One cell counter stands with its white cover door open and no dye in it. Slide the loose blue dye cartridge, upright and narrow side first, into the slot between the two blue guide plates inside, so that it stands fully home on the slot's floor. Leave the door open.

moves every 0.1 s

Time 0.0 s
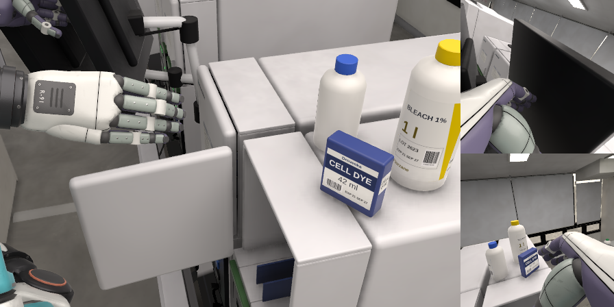C539 R472582372544562565589475463093t515490622i521603619m504605623r487605619l472601598e447621300 L419594471590543490489500401093t515510622i521397619m504395623r487394619l472398598e319628482

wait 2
Ri501500500r500493502l500498501
Ri502500500m501500500r500464501l501481507
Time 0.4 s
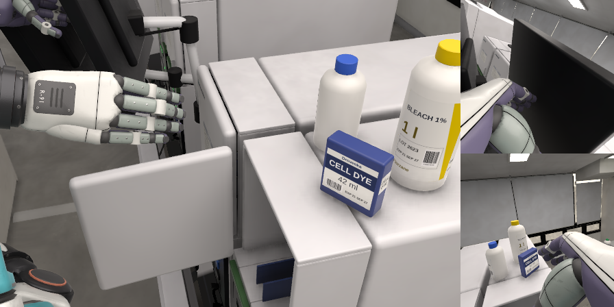C539 R472582372544562565589475463093t515490622i521603619m504605623r487604620l472601599e447621300 L419594471590543490488500401093t515510622i521397619m504395623r487394619l472398598e319628482

Rm502500500r501442485l504457503
Rm502500500r503439464l509440482
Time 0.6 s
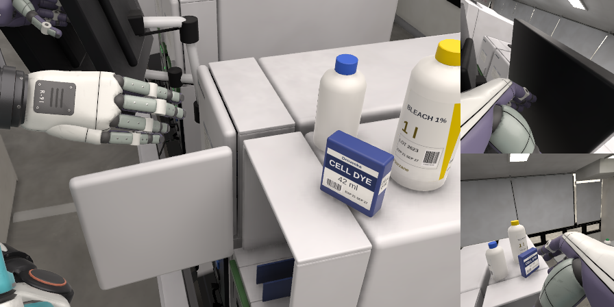C539 R472582372544562565589475463093t515490622i523603619m504605623r487584623l472591603e447621300 L419594471590543490488500401093t515510622i521397619m504395623r487394619l472398598e319628482

Ri501500500r504461461l509451468
Rr503483472l507474470
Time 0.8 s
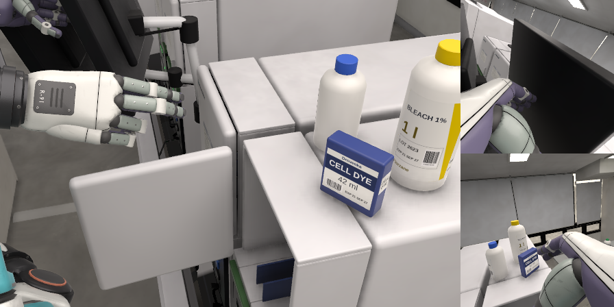C539 R472582372544562565589475463093t515490622i523603619m506605623r490536592l479540588e447621300 L419594471590543490488500401093t515510622i521397619m504395623r487394619l472398598e319628482

Rl503492483
Rr500499494
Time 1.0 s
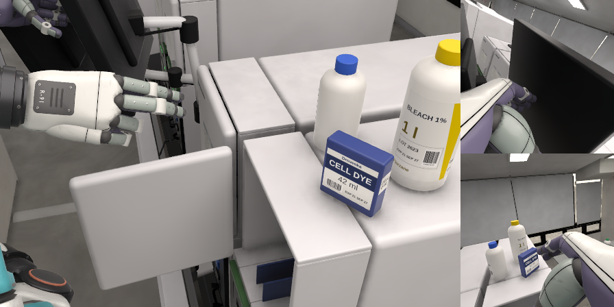C539 R472582372544562565589475463093t515490622i524603619m506605623r491532581l481533573e447621300 L419594471590543490488500401093t515510622i521397619m504395623r487394619l472398598e319628482

R505501502496498500500t500504500i500497501m500496500l501499497
R512502505491496499500t500507500i500494502m500493500r500500498l501500499
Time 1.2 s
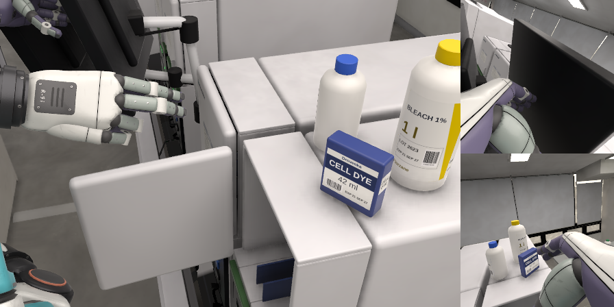C539 R473582372543564564590474465093t515491622i524603619m506604623r491532579l481532571e447621300 L419594471590542490488500401093t515510622i521397619m504395623r487394619l472398598e319628482

R522503509484493498500t500510500i500491503m500490500
R531505513477490498500t500511500i500492502m500489500
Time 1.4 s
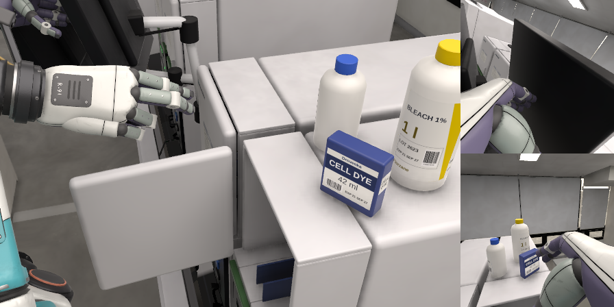C539 R477583374541570558591469473087t515497622i524598621m506598623r491532578l482532571e450620302 L419594471590542490488500401093t515510622i521397619m504395623r487394619l472398598e319628482

R535507515474489498500t500511500i500491502m500489500
R536507516473488497500t500511500i500491501m500489500
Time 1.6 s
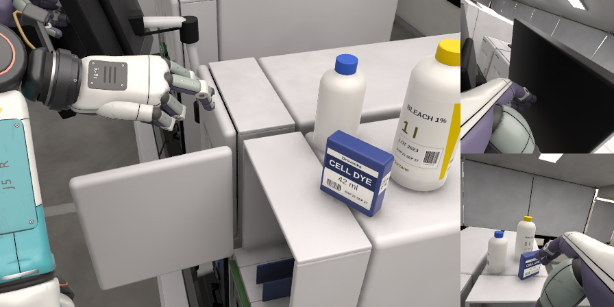C539 R485585377538580547592464487074t515503622i524592622m506591623r491532578l482532571e453619305 L419594471590543490488500401093t515510622i521397619m504395623r487394619l472398598e319628482

R536507516472488497500t500509500i500491501m500495500
R535507516472488497500t500502500m500495500 L499499499
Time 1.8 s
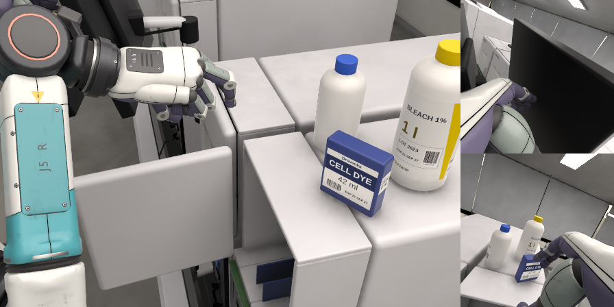C539 R493587380536588532592461504062t515510622i524586623m506586623r491532578l482532571e456617309 L419594471590543490489500401093t515510622i521397619m504395623r487394619l472398598e319628482

R535508517472488497500i500497500
R535508517472488497500t500499500
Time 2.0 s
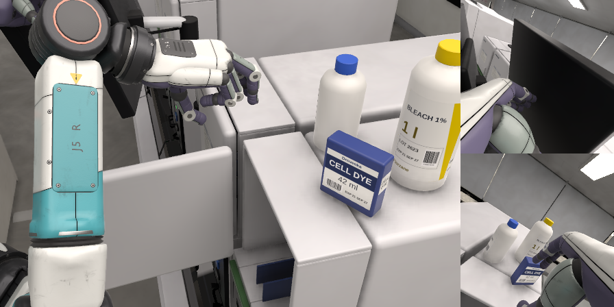C539 R500588383535592516590462521059t515510622i524584623m506584623r491532578l482532571e458614314 L419594471590542490489500401093t515510622i521397619m504395623r487394619l472398598e319628482

R535508516473488497500t500502500
R535509516473488497500t500504500i500498500m500497500
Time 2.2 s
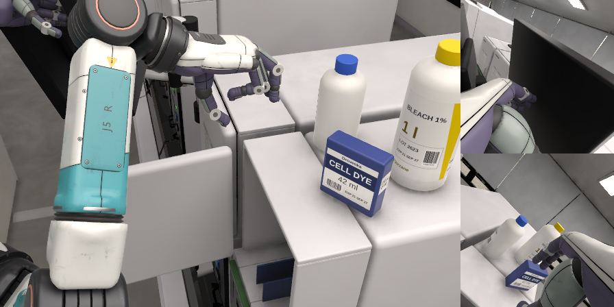C539 R506590386536593503588465533059t515510622i524583623m506583623r491532578l482532571e461612319 L419594471590542490489500401093t515510622i521397619m504395623r487394619l472398598e319628482

R534510516472488497500t500511499i500494500m500494499r500499496l501499497
R534510516472488497500t500502500i500499500m500499500r500500499l501500500
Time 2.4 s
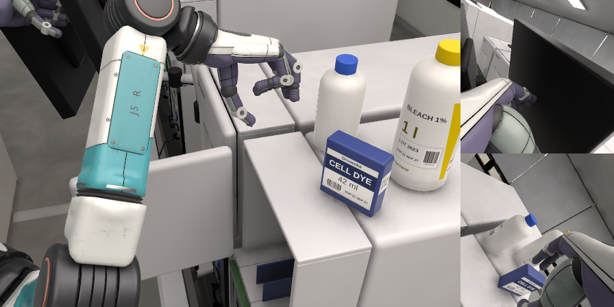C539 R514592389538592487583472548055t515512622i524582623m506582623r491532578l482532571e463609325 L419594471590542490489500401093t515510622i521397619m504395623r487394619l472398598e319628482

R534509516473488497500t500498500i500502500m500502500l500500501
R533509515474488497500r500500501l500501502
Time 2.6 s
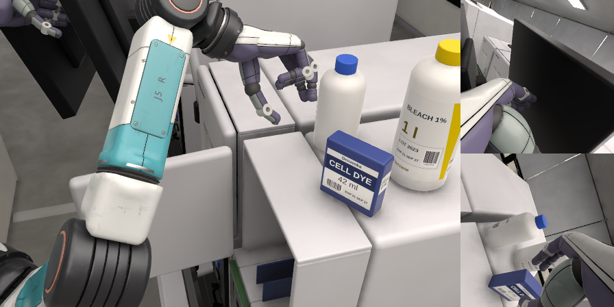C539 R524594393543585469576484563051t515515622i524581623m506581623r491531577l482532570e465608332 L419594471590543490489500401093t515510622i521397619m504395623r487394619l472398598e319628482

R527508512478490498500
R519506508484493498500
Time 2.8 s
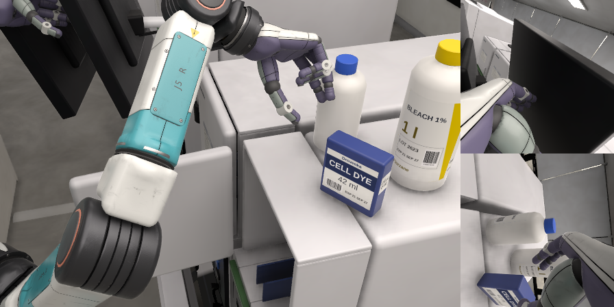C539 R530596395547578458571495570055t515513622i524583623m506582623r491531578l481532571e466607337 L419594471590543490489500401093t515510622i521397619m504395623r487394619l472398598e319628482

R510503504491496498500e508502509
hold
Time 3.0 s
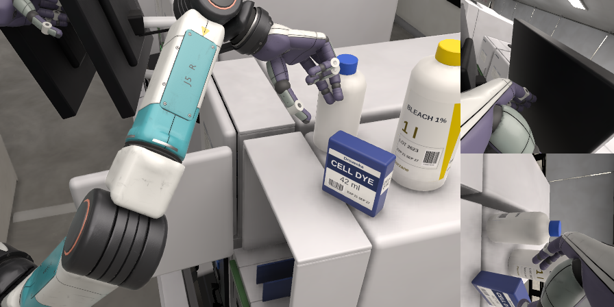C539 R533597397549573453569500573056t515512622i524583623m506583623r491531578l481532571e468607339 L419594471590543490489500401093t515510622i521397619m504395623r487394619l472398598e319628482

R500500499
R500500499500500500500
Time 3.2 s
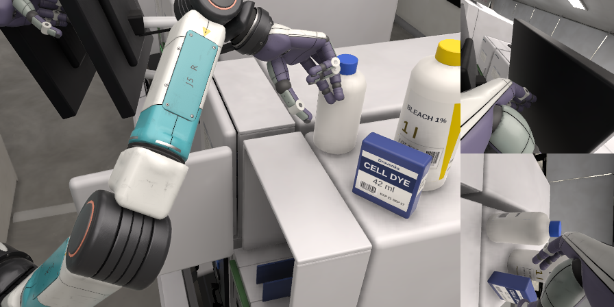C539 R533597397550573453568500573056t515512622i524583623m506583623r491531578l481532571e468607339 L419594471590543490488500401093t515510622i521397619m504395623r487394619l472398598e319628482

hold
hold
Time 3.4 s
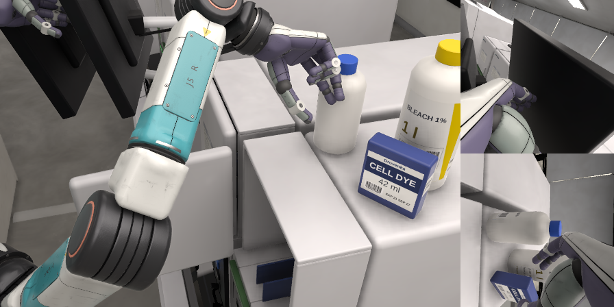C539 R533597396550573453568500573056t515512622i524583623m506583623r491531578l481532571e468607340 L419594471590543490488500401093t515510622i521397619m504395623r487394619l472398598e319628482

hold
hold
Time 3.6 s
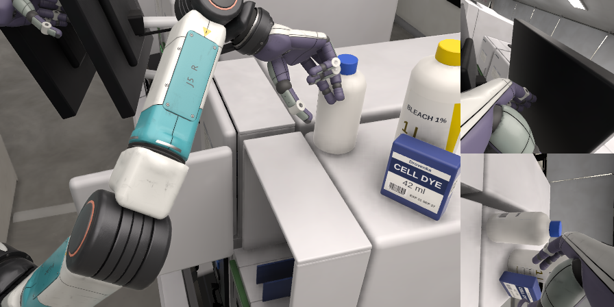C539 R533597397550573453568500573056t515512622i524583623m506583623r491531578l481532571e468607340 L419594471590543490488500401093t515510622i521397619m504395623r487394619l472398598e319628482

R502499496504504500500t500499500i500501500m500502500
R505498493509508501500t500495500i500505500m500505500
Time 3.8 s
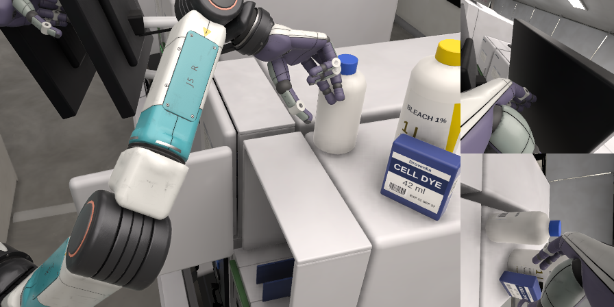C539 R534597396549574454570498571056t515512622i524583623m506583623r491531578l481532571e468607339 L419594471590543490488500401093t515510622i521397619m504395623r487394619l472398598e319628482

R509498491514512501500t500492500i500508499m500508500
R512498489518515501500t500489500i500510499m500510500
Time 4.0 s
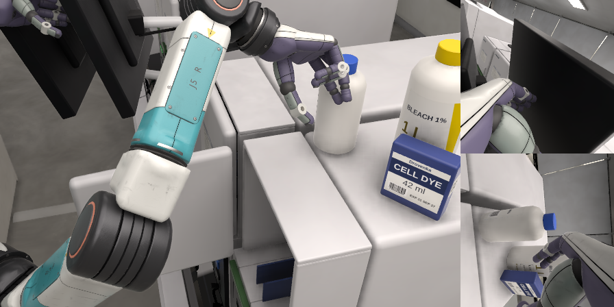C539 R535597395545578456574494567061t515510622i524586623m506586623r491531578l481532571e469608339 L419594471590543490488500401093t515510622i521397619m504395623r487394619l472398598e319628482

R513497487519516501500t500489500i500510498m500511500
R513498487519516500500t500489500i500510498m500512500
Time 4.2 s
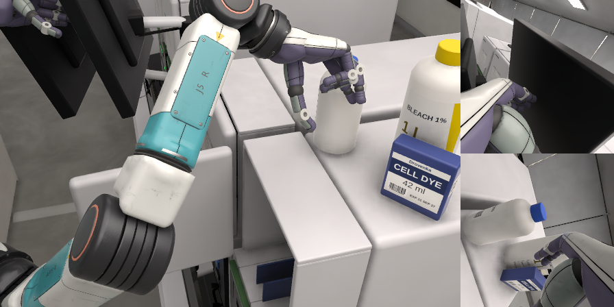C539 R538596392538585465583484553078t515501622i524594622m506594623r491531578l481532571e469608339 L419594471590543489488500401093t515510622i521397619m504395623r487394619l472398598e319628482

R513498488520517500500t500489500i500510497m500511500
R514499488520517501500
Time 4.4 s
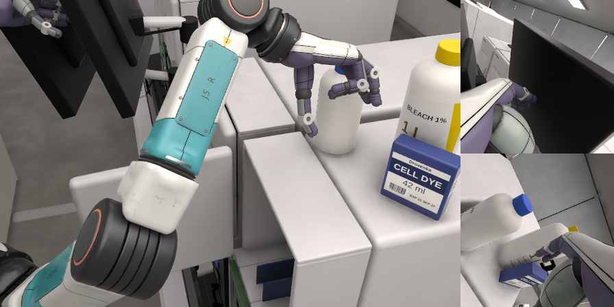C539 R541596390534590474589477539092t515494622i524600620m506601623r491531578l481532571e470609338 L419594471590543490488500401093t515510622i521397619m504395623r487394619l472398598e319628482

R515499489519517501500
R515500489519517501500
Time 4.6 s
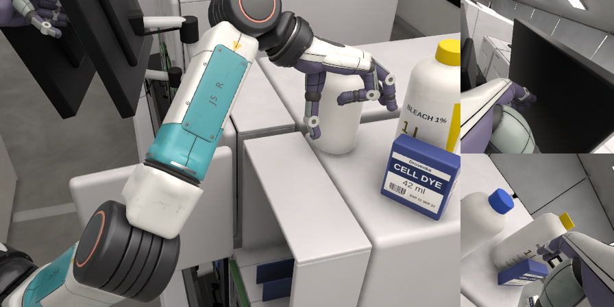C539 R543596388531593481593475527093t515491622i524603619m506604623r491531578l481532571e471610338 L419594471590543490488500401093t515510622i521397619m504395623r487394619l472398598e319628482

R515500489519517501500
R515500489519517500500
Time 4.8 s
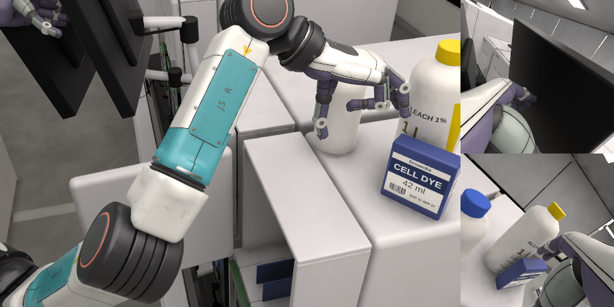C539 R548596386528596493596473507093t515490622i524604619m506605623r491531578l481532571e472611338 L419594471590543490488500401093t515510622i521397619m504395623r487394619l472398598e319628482

R516501490520517500500
R517502491520517501500
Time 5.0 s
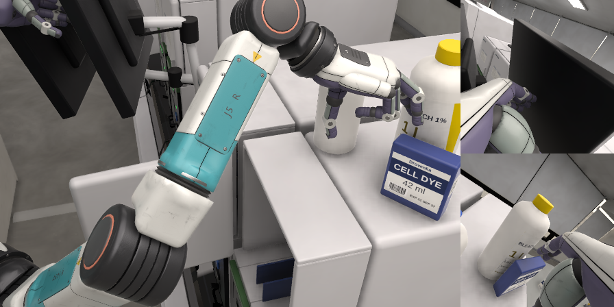C539 R551597384527596505596473490093t515490622i524604619m506605623r491531578l481532571e473612337 L419594471590543490488500401093t515510622i521397619m504395623r487394619l472398598e319628482

R518502491519516501500
R518503492519516500500
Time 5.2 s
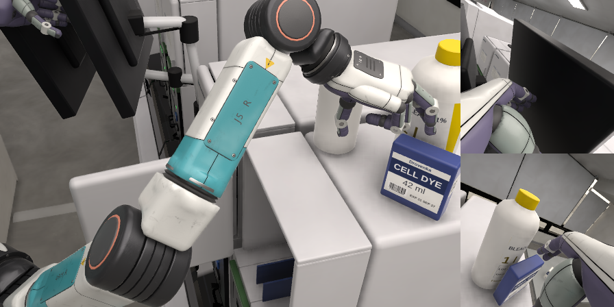C539 R555597382527595515594477474093t515490622i524604619m506605623r491531578l481532571e474612338 L419594471590543490488500401093t515510622i521397619m504395623r487394619l472398598e319628482

R519503492519517500500
R520504492519517501500
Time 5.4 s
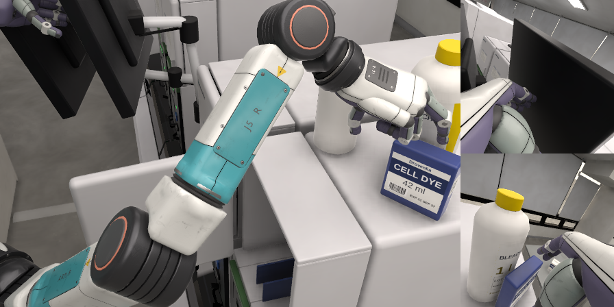C539 R560598381530592526590482459093t515490622i524604619m506605623r491531578l481532571e475613339 L419594471590543490488500401093t515510622i521397619m504395623r487394619l472398598e319628482

R520504494519517501500
R519504496518515501500
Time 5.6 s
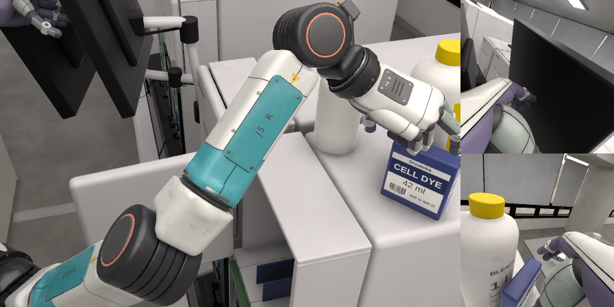C539 R564599380533588535584490446093t515490622i524604619m506605623r491531578l481532571e477614340 L419594471590543490488500401093t515510622i521397619m504395623r487394619l472398598e319628482

R515504497514512500500
R510502497509508500500
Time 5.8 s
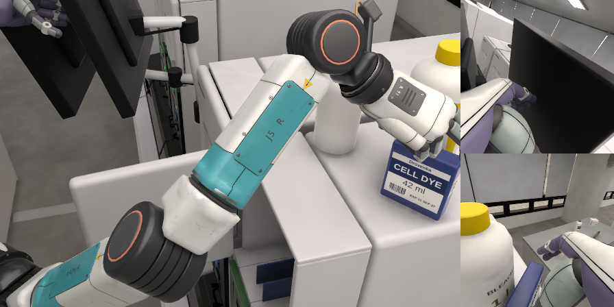C539 R568600380536584541578497438093t515490622i524604619m506605623r491531578l481532571e478615342 L419594471590543490488500401093t515510622i521397619m504395623r487394619l472398598e319628482

R505501498505504500500
hold
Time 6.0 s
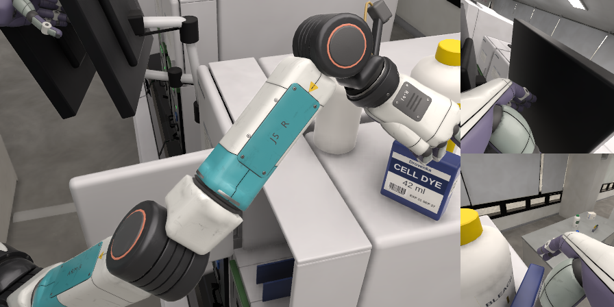C539 R569600379537582544576500435093t515490622i524604619m506605623r491531578l481532571e478615342 L419594471590543490488500401093t515510622i521397619m504395623r487394619l472398598e319628482

hold
hold
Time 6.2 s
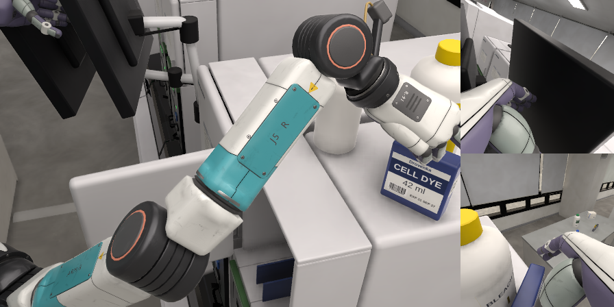C539 R569600380537582544576500435093t515490622i524604619m506605623r491531578l481532571e479615342 L419594471590543490488500401093t515510622i521397619m504395623r487394619l472398598e319628482

R501505501
R503512503
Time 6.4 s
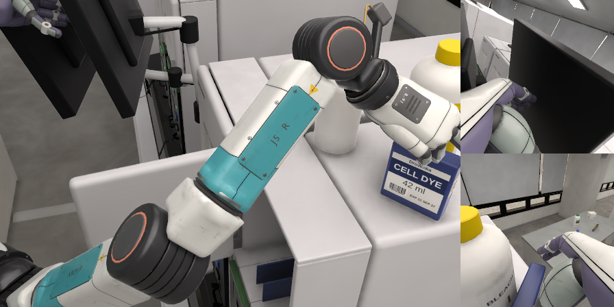C539 R570602380537582544576500435093t515490622i524604619m506605623r491531578l481532571e479616342 L419594471590543490488500401093t515510622i521397619m504395623r487394619l472398598e319628482

R503515502
R501514501
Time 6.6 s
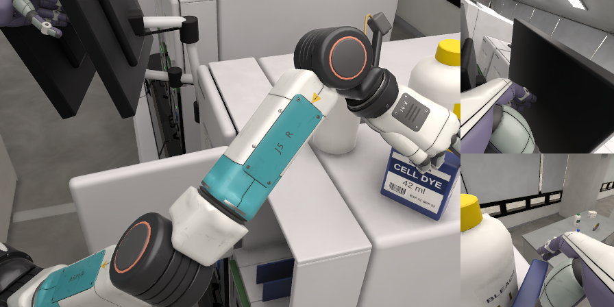C539 R571605381537582544576500435093t515490622i524604619m506605623r491531578l481532571e480618340 L419594471590543489488500401093t515510622i521397619m504395623r487394619l472398598e319628482

R500514500
R499511499
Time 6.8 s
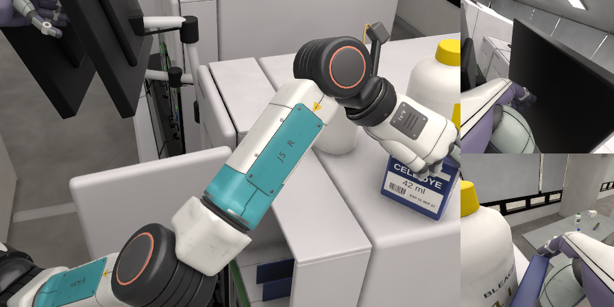C539 R571607381537582544576500435093t515490622i524604619m506605623r491531578l481532571e480619337 L419594471590543489488500401093t515510622i521397619m504395623r487394619l472398598e319628482

R499507499
hold
